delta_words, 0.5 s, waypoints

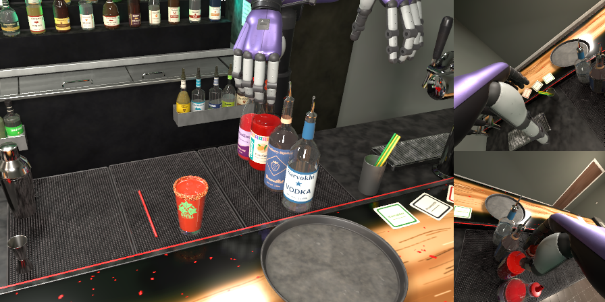R 153 570 1228, 8 100 -2, -22 0 -98, 23, tips 27 53 218, 37 106 220, 7 100 220, -22 95 213, -48 100 191. L 475 438 1334, 0 100 0, -38 0 93, 168, tips 26 18 216, 37 -182 218, 7 -183 219, -22 -184 213, -49 -181 180. Camera 865, 3 54 84, 100 -5 0

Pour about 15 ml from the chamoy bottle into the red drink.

R left 61 up 4 near 31 ccw 4 close 14t501529491i499480493m501491496r500500500l500500500 L away 1 tipaway 0
